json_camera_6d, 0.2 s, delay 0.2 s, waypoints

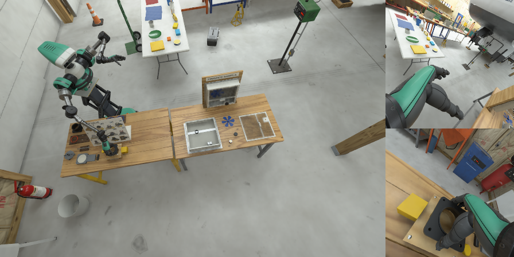R -840 220 1817, 12 43 90, 16 88 -44, 96, tips 15 -16 122, 21 109 123, 4 109 124, -12 108 121, -28 102 103. L -745 -711 1834, 89 37 26, -19 84 -51, 96, tips 15 12 123, 21 -106 124, 4 -106 125, -13 -107 122, -28 -104 102. Base. Camera 1757, -7 -45 -89
{"right": {"position": [-0.840, 0.220, 1.817], "rotation": [0.980, -0.194, -0.040, 0.157, 0.884, -0.441], "gripper": 0.096, "thumb": [0.015, -0.016, 0.122], "index": [0.021, 0.109, 0.123], "middle": [0.004, 0.109, 0.124], "ring": [-0.012, 0.108, 0.121], "little": [-0.028, 0.102, 0.103]}, "left": {"position": [-0.745, -0.711, 1.834], "rotation": [0.408, -0.408, -0.817, -0.192, 0.836, -0.514], "gripper": 0.096, "thumb": [0.015, 0.012, 0.123], "index": [0.021, -0.106, 0.124], "middle": [0.004, -0.106, 0.125], "ring": [-0.013, -0.107, 0.122], "little": [-0.028, -0.104, 0.102]}, "base": [0.000, 0.000, 0.000]}

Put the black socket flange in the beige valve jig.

{"right": {"position": [-0.840, 0.225, 1.826], "rotation": [0.979, -0.197, -0.052, 0.153, 0.879, -0.452], "gripper": 0.095, "thumb": [0.014, 0.002, 0.127], "index": [0.021, 0.104, 0.125], "middle": [0.004, 0.103, 0.125], "ring": [-0.012, 0.103, 0.123], "little": [-0.028, 0.103, 0.104]}, "left": {"position": [-0.746, -0.711, 1.835], "rotation": [0.407, -0.409, -0.817, -0.194, 0.835, -0.514], "gripper": 0.096, "thumb": [0.015, 0.012, 0.123], "index": [0.021, -0.106, 0.124], "middle": [0.004, -0.106, 0.125], "ring": [-0.013, -0.107, 0.122], "little": [-0.028, -0.104, 0.102]}, "base": [0.000, 0.000, 0.000]}
